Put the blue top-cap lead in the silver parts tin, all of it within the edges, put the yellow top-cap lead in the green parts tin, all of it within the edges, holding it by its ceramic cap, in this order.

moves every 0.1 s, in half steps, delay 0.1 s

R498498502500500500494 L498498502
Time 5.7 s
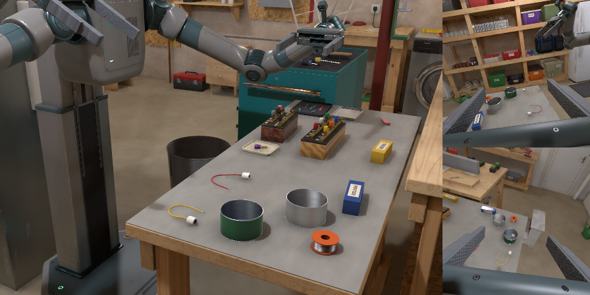C521 R452532483579553470468495405128e347557475 L558552574450512415414501551128e535584680

R506510497502502500500
R518528489508506501484
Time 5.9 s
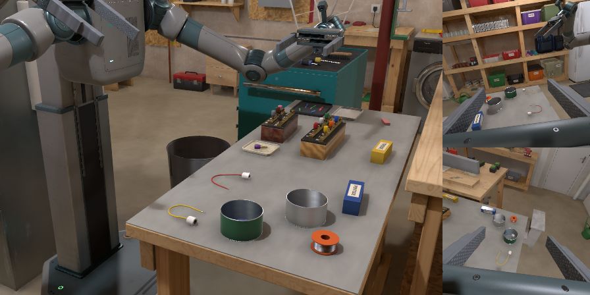C521 R452532482579553470468495405122e347557475 L558552574450512415414501551128e535584680

R535554478514512500500
R551578469518516501489
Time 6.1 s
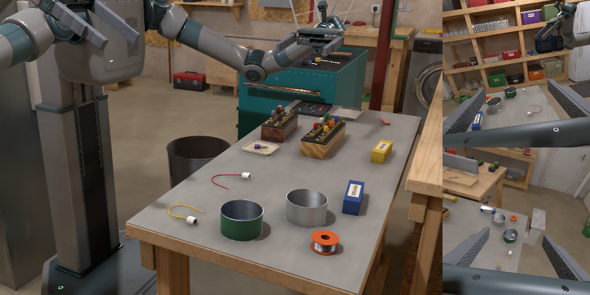C521 R455536481578555470465498406110e347558475 L558552574450512415414501551128e535584680

R565596463523520502500
R572604461525522506488
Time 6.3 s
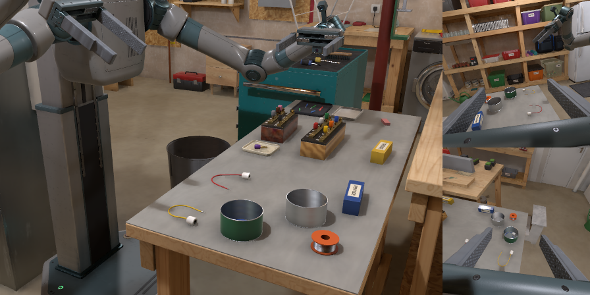C521 R458541478577556470462502408099e347559475 L558552574450512415414501551128e535584680

R571600464524524508500
R563592467522522508500e519452482
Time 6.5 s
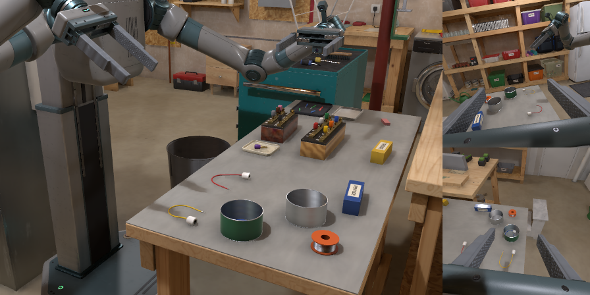C521 R466552474573561469455510411087e348556474 L558552574450512415414501551128e535584680

R556582470518520509489e554504483
R558582472520520509500e591560486
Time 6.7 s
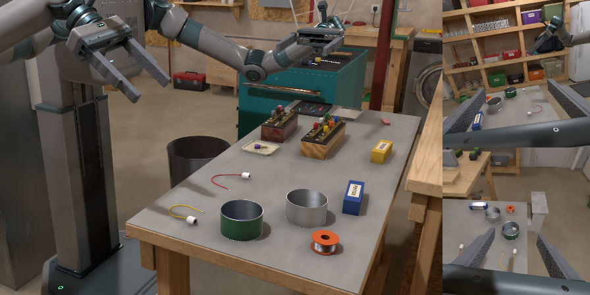C521 R470558472570564469450512414076e348553473 L558552574450512414414501551128e535584680

R568590472520522513489
R578600472523524516500
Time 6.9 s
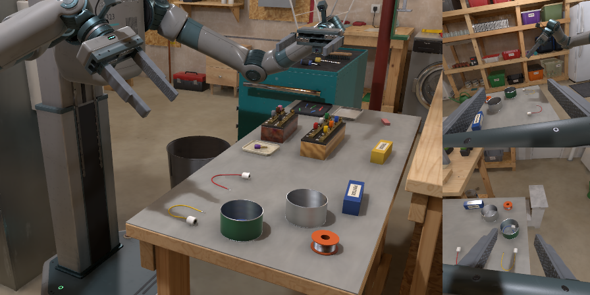C521 R476567469566569468444517419065e359560472 L558552574450512415414501551128e535584680

R585606475524526520489
R588606479524528524500
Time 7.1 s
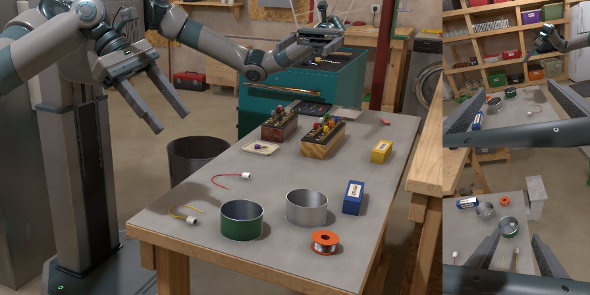C521 R483576466560574469437519424054e370567472 L558552574450512415414501551128e535584680

R588604481525528526489
R588604483523528529500
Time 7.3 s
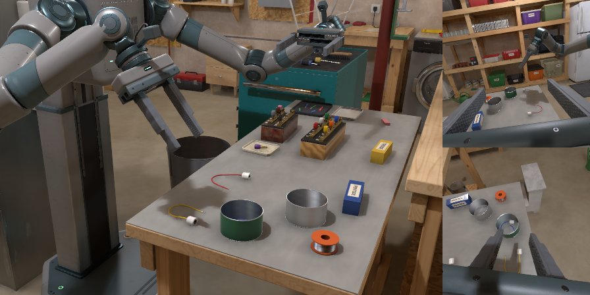C521 R488582465554579470432520429043e376570472 L558552574450512415414501551128e535584680

R588604483523528530492
R585600485522526531500
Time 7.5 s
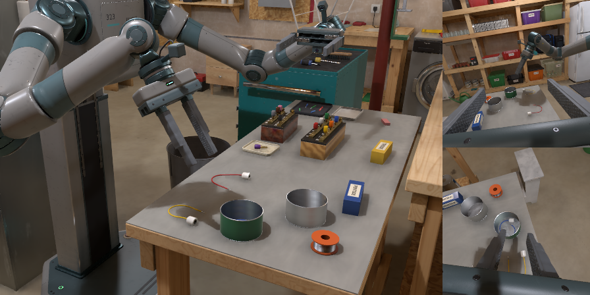C521 R496591463545585472425519436035e389575473 L558552574450512414414501551128e535584680

R581594488522526531496
R569580490519522527500e621498530
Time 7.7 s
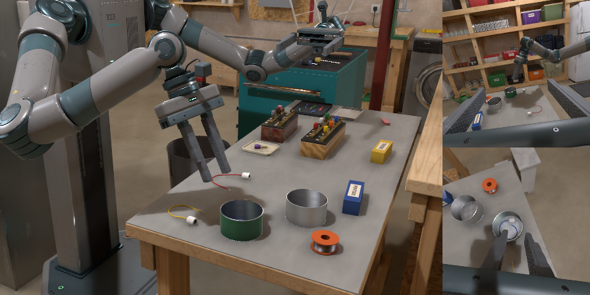C521 R503599461535590475419516443031e401577476 L558552574450512414414501551128e535584680

R554562493514518522500
R534538494509512515500
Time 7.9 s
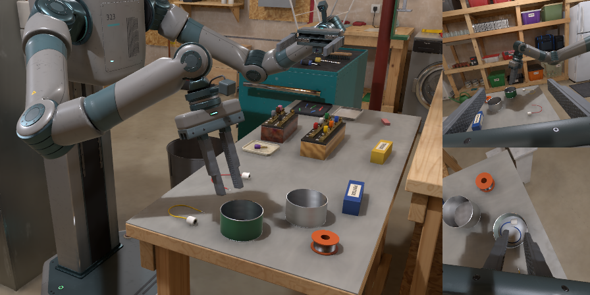C521 R510608460524595480414511450031e415577479 L558552574450512415414501551128e535584680

R516518499
hold
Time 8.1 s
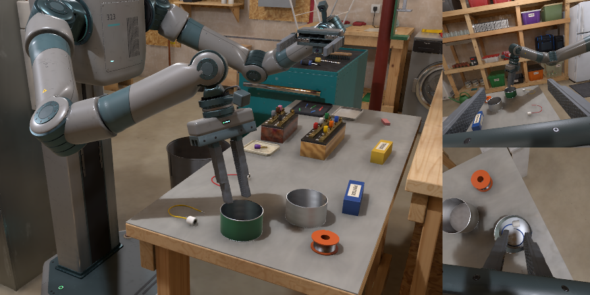C521 R512610460521596481413509452031e419577480 L558552574450512415414501551128e535584680

hold
hold
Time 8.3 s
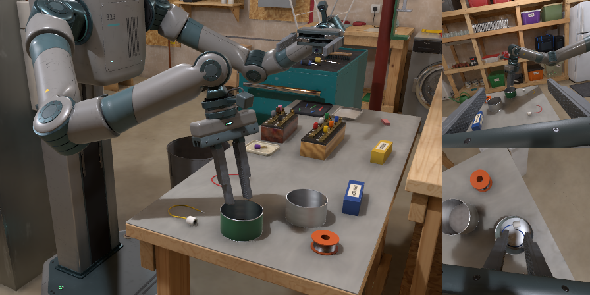C521 R512610460520596481412509453031e419577481 L558552574450512415414501551128e535584680

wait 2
R498498500
hold
R496496501
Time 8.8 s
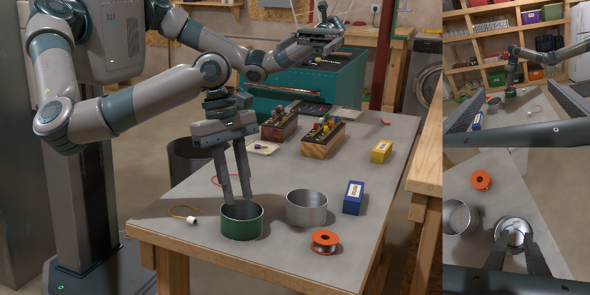C521 R512610460521596481412509453031e419577481 L558552574450512415414501551128e535584680

hold
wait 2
R504514499498498498500
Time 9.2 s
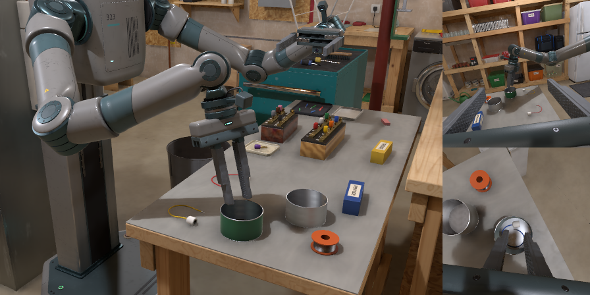C521 R512610460521596481412509453031e419577480 L558552574450512415414501551128e535584680

R508532497
R511548494496498499500
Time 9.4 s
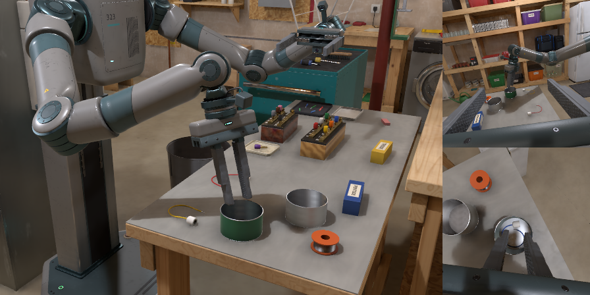C521 R512611460521596480413509452031e419577481 L558552574450512415414501551128e535584680

R513554492
R512554490
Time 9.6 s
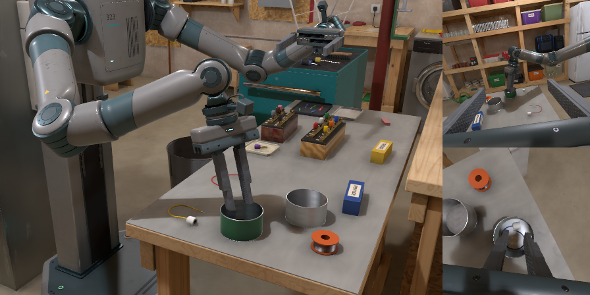C521 R513614459521596480413509452031e419578481 L558552574450512415414501551128e535584680

R510554490
R509542492
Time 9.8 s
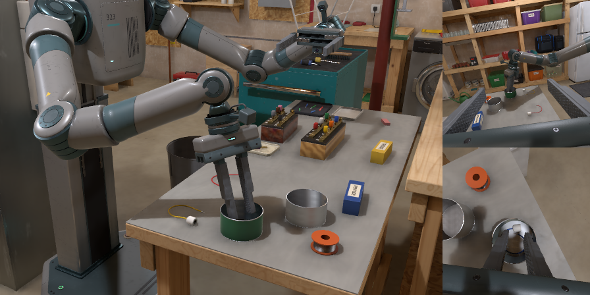C521 R514619458521595479413509452031e419580482 L558552574450512415414501551128e535584680

R505530495500500500500
R504514497
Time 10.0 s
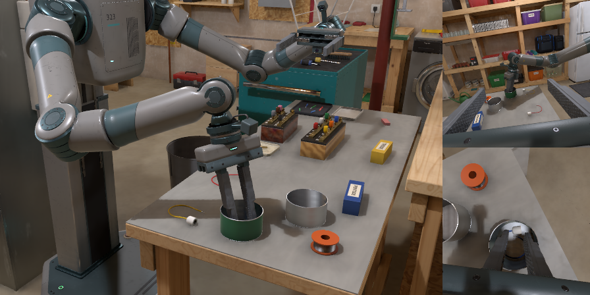C521 R515623458521595479413509452031e419581483 L558552574450512415414501551128e535584680

hold
hold
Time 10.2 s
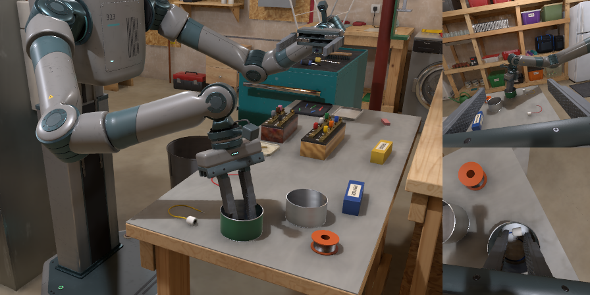C521 R515625457521596479413509452031e419582483 L558552574450512415414501551128e535584680

R498498502500500500469
hold
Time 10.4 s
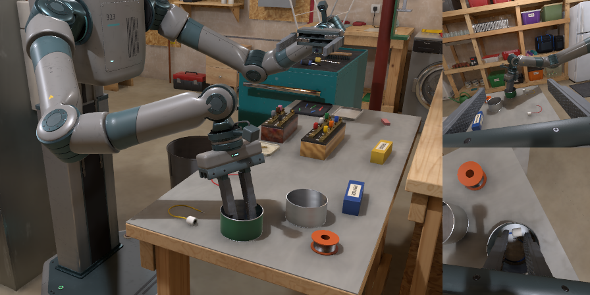C521 R516625457521596479413509452031e419582483 L558552574450512415414501551128e535584680

hold
hold
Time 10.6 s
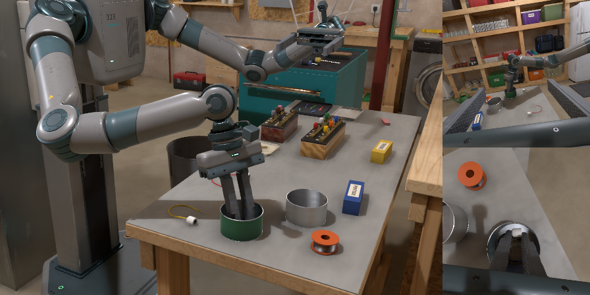C521 R515625457521596479413509452020e419582483 L558552574450512415414501551128e535584680

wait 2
R497476505
R493452507
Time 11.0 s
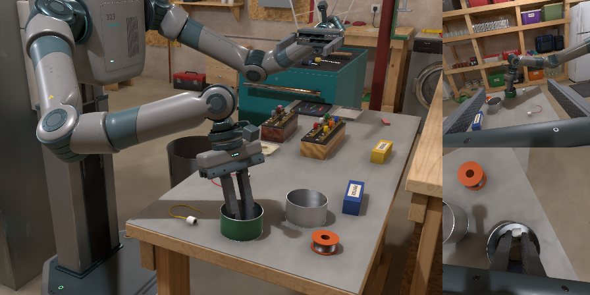C521 R515625457521596479413509452020e419582483 L558552574450512415414501551128e535584680

R489420508500498498500
R485398509500496498500
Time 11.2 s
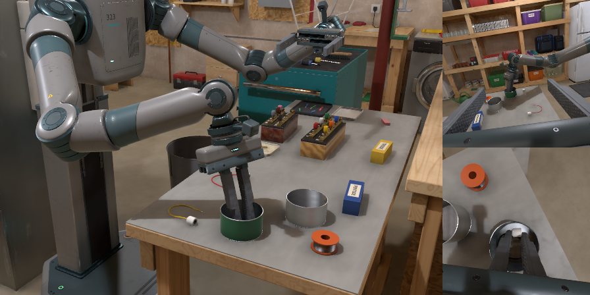C521 R515621458521595479413509451020e419581483 L558552574450512415414501551128e535584680

R480382503496490499500
R477372498494482499500e493436471
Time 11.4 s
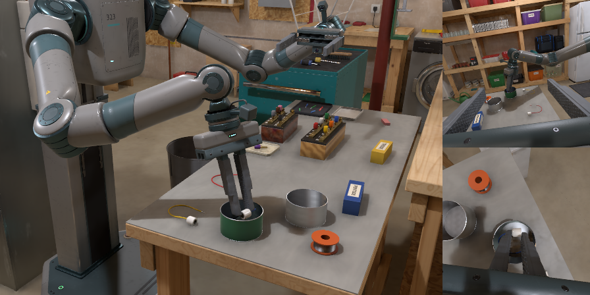C521 R514613458522595479414509450020e419578481 L558552574450512415414501551128e535584680

R487370498489472498500e493424469
R509374503487464496500
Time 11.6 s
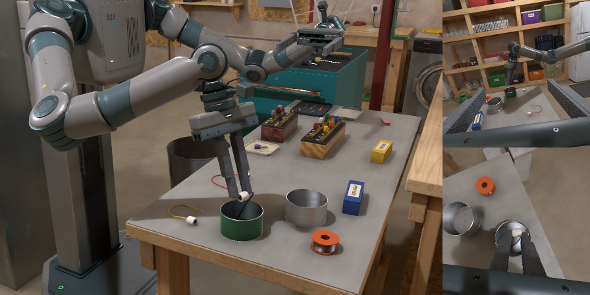C521 R512603458524595478417508446019e418574479 L558552574450512415414501551128e535584680

R543392517485458494500
R578416531485458494500
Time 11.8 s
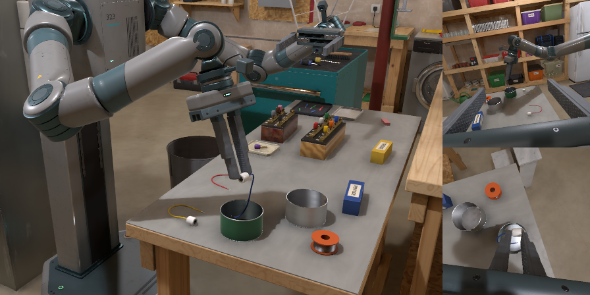C521 R513593458527594477423507437019e417567476 L558551574450512415414501551128e535584680

R607446543485462494500
R622470550487466494500
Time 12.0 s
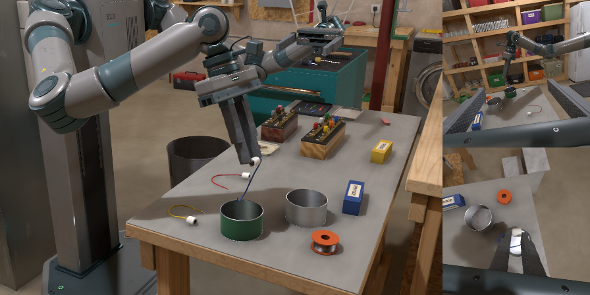C521 R520586460531592477431505428019e421563476 L558552574450512415414501551128e535584680

R623484552487470494500
R616492551489474496500
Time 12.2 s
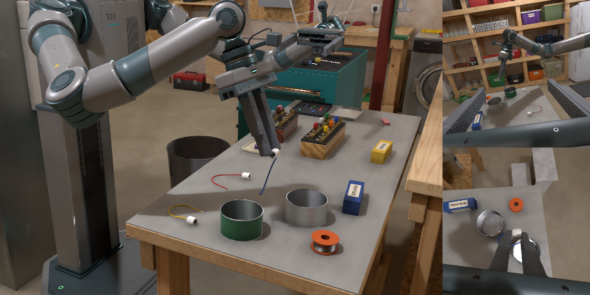C521 R533584465535591477440503420019e432560480 L558552574450512415414501551128e535584680

R595494543491478495500
R572496532493484497500
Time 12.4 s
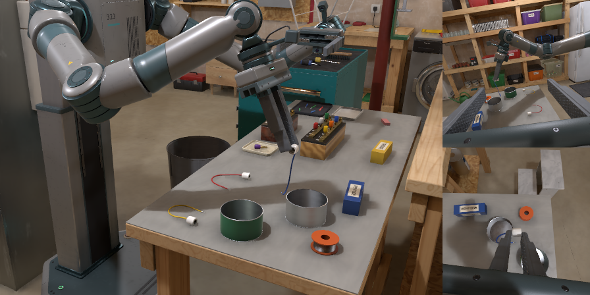C521 R540584468537590477444501417019e436559482 L558552574449512415414501551128e535584680

R542496519495490497500
hold
